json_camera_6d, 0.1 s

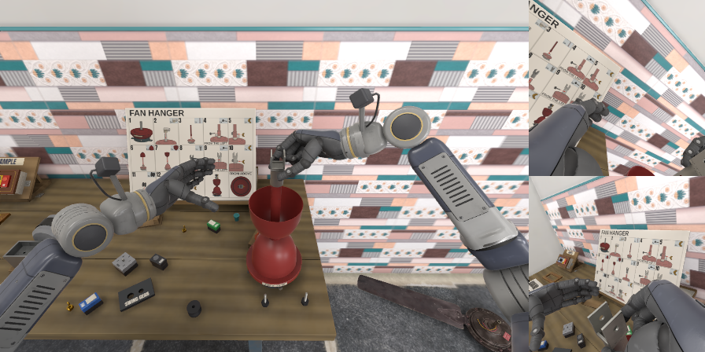R 29 -13 493, -73 67 12, -43 -59 68, 11, tips 15 29 124, 15 67 125, 7 45 63, -10 43 56, -22 41 51. L -103 15 512, 96 5 29, 21 58 -79, 96, tips 15 30 112, 21 -123 113, 4 -124 114, -12 -124 111, -29 -119 90. Base. Head 0 36. Camera 1378, 0 -81 -59
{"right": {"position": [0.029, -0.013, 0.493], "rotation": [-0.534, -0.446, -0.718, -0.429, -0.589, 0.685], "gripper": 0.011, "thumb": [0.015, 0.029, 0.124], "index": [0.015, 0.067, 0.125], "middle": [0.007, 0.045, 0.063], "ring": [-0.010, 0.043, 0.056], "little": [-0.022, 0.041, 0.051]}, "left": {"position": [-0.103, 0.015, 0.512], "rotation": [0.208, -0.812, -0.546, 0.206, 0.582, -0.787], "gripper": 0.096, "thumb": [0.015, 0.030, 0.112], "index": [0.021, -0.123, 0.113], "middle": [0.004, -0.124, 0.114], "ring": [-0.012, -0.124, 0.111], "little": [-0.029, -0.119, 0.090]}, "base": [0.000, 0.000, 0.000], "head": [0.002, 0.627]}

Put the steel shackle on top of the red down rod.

{"right": {"position": [0.029, -0.012, 0.495], "rotation": [-0.495, -0.413, -0.765, -0.528, -0.556, 0.642], "gripper": 0.000, "thumb": [0.016, 0.041, 0.121], "index": [0.017, 0.054, 0.121], "middle": [0.007, 0.045, 0.063], "ring": [-0.010, 0.043, 0.056], "little": [-0.021, 0.042, 0.051]}, "left": {"position": [-0.103, 0.014, 0.514], "rotation": [0.207, -0.811, -0.547, 0.205, 0.582, -0.787], "gripper": 0.096, "thumb": [0.015, 0.030, 0.112], "index": [0.021, -0.123, 0.112], "middle": [0.004, -0.124, 0.113], "ring": [-0.012, -0.124, 0.111], "little": [-0.029, -0.120, 0.090]}, "base": [0.000, 0.000, 0.000], "head": [0.002, 0.628]}
